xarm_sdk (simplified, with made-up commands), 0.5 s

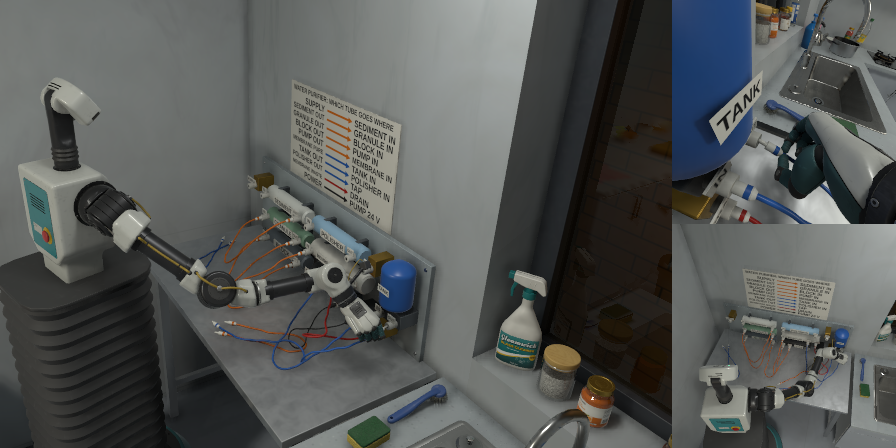R 477 -719 940, 39 -10 -91, -24 -97 0, 0, tips 17 36 107, 19 52 109, 7 45 63, -10 43 56, -22 42 51. Base. Camera -665 -1534 1970, 68 59 -44, 67 -74 5
arm.set_servo_cartesian([477.1, -718.7, 939.8, -179.9, -23.9, -14.0])
arm.set_gripper_position(0)
arm.move_thumb(16.9, 35.9, 106.9)
arm.move_index(18.9, 52.3, 108.6)
arm.move_middle(6.7, 44.8, 62.5)
arm.move_ring(-10.1, 42.8, 55.8)
arm.move_little(-21.8, 41.6, 50.9)
base.move(0.0, 0.0, 0.0)

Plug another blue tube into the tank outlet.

arm.set_servo_cartesian([481.2, -719.4, 941.7, -179.9, -24.0, -14.0])
arm.move_thumb(18.7, 45.9, 101.9)
arm.move_index(20.9, 43.4, 102.6)
arm.move_middle(6.7, 44.0, 63.2)
arm.move_ring(-10.2, 42.6, 55.8)
arm.move_little(-21.2, 40.8, 51.2)
base.move(-0.1, 0.0, 0.0)
